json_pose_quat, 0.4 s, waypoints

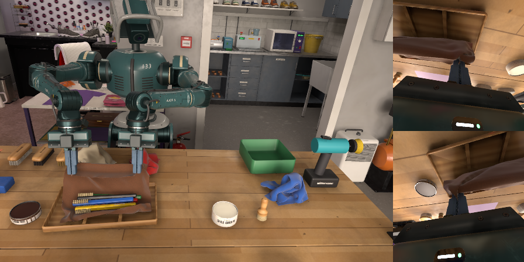R 651 -98 129, 29 3 -96, -12 99 0, 2. L 636 95 129, 29 -1 -96, 2 100 0, 2. Base. Camera 1351 229 604, -90 5 -43, 3 100 6
{"right": {"position": [0.651, -0.098, 0.129], "rotation": [0.147, -0.060, 0.987, 0.006], "gripper": 0.002}, "left": {"position": [0.636, 0.095, 0.129], "rotation": [0.145, 0.011, 0.989, -0.003], "gripper": 0.002}, "base": [0.000, 0.000, 0.000]}

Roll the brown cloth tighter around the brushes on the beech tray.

{"right": {"position": [0.607, -0.101, 0.133], "rotation": [0.085, -0.067, 0.994, 0.000], "gripper": 0.000}, "left": {"position": [0.592, 0.097, 0.133], "rotation": [0.082, 0.002, 0.997, 0.004], "gripper": 0.000}}
